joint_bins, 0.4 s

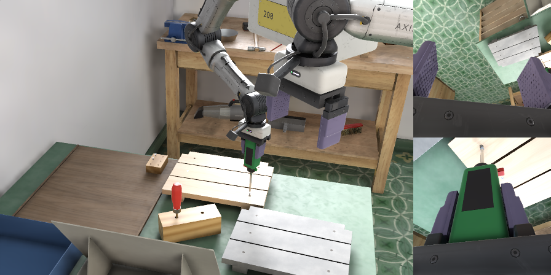R joints -12 46 -83 117 -7 -71 73, -5 -187 224, 0 0 -100, 26 -97 0, 42. L joints 108 71 -97 108 99 -98 37, 461 410 733, 0 0 -100, 0 -100 0, 94. Torso joints 753. Base. Camera 979 855 1088, -53 -69 -50, -80 60 2

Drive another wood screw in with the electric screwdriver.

128 128 128 128 128 128 128 87 128 128 128 128 128 128 128 255 128 128 128 128
